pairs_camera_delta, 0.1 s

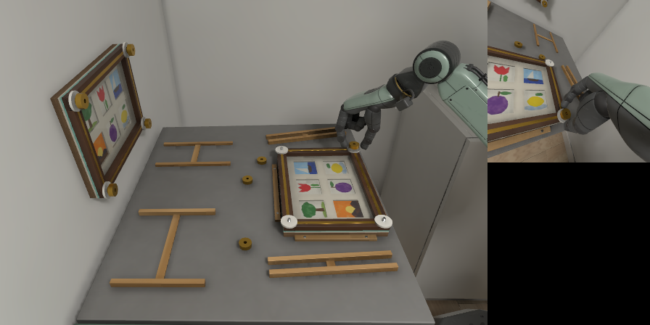R 282 -53 869, 2 80 60, -74 -39 55, 10, tips 7 35 149, 34 76 150, 8 54 84, -13 50 75. Base. Camera 1306, -4 -81 -58

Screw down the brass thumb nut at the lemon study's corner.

position x=+0 y=+0 z=+0 grip=-10 thumb thumb_x=-2 thumb_y=+10 thumb_z=-1 index index_x=+2 index_y=-9 index_z=-2 middle middle_x=+0 middle_y=+0 middle_z=-1 ring ring_x=+0 ring_y=+0 ring_z=+0 | base forward=+0 left=+0 turn_left=+0.0
